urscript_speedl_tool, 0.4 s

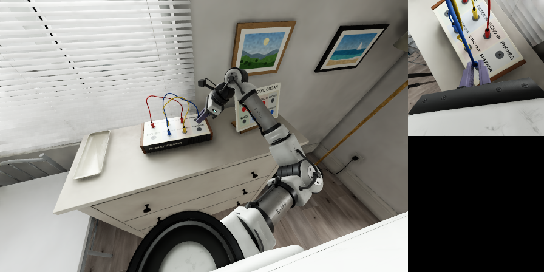R -19 384 467, -58 81 4, 8 1 100, 13. Base. Head -15 47. Camera 504, 0 73 69, 100 0 0

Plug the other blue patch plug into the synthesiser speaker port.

speedl(in_tool([-0.018, 0.001, 0.009, 0.00, 0.00, 0.00]), a=5)
rq_move(255)
set_base([0.000, 0.000, 0.000])
set_head([0.00, 0.00])
